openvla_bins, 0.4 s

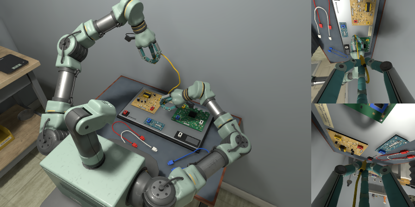R 43 0 1086, -68 25 69, -52 49 -70, 6, tips 0 -11 148, 6 9 146, -6 9 146. L -5 -202 924, 37 64 67, -5 -71 70, 5, tips 0 12 148, 6 -8 146, -6 -8 146. Base. Camera 1744, 1 -71 -71

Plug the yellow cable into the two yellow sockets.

157 125 126 103 179 152 54 128 128 128 128 128 128 128 128 128 134 149 168 133 97 97 52 128 128 128 128 128 128 128 128 128 128 128 128
